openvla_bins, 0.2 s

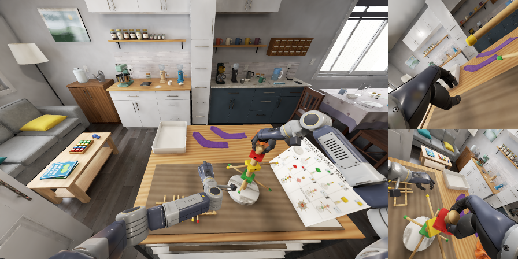R 314 96 617, -2 78 62, -77 -41 50, 19, tips 16 30 124, 24 66 125, 7 63 125, -10 41 57, -21 40 52. L 72 244 758, -6 35 93, 10 93 -35, 26, tips 15 -27 125, 24 -67 125, 6 -67 125, -10 -40 66, -21 -39 59. Base. Head 0 37. Camera 1711, 0 -79 -61

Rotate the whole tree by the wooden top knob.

128 125 125 129 131 132 12 128 128 128 128 129 129 128 128 128 128 128 128 128 128 128 128 128 128 128 128 128 69 128 128 128 128 128 128 128 128 128 128 128 128 128 128 128 128 128 128 128 128
